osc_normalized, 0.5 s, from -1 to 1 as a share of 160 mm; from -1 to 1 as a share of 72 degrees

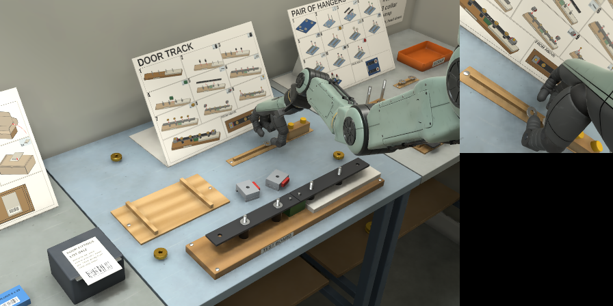R 811 -140 873, 0 0 -100, 98 17 0, 18, tips 22 31 129, 23 82 130, 8 53 89, -13 49 80. Base. Camera -355 666 1812, 71 -41 -57, -48 -87 4

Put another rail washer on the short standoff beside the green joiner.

[-0.003, 0.003, -0.072, 0.000, 0.000, 0.000, 0.69, 0.000, 0.000, 0.000, 0.000, 0.000, 0.000, 0.000, 0.000, 0.000, 0.000, 0.000, 0.000, 0.000, 0.000, 0.000]
